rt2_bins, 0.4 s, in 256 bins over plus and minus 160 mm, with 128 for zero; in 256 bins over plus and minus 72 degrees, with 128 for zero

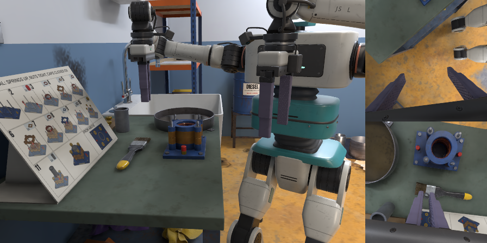R 415 -363 163, 0 -1 -100, 86 50 -1, 15. L 443 66 144, 0 0 -100, -100 1 0, 106. Base. Camera 1064 267 331, -77 -58 -27, -59 80 -2

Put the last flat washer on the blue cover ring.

0 135 196 106 128 128 128 255 128 128 128 128 128 128 44 128 128 128
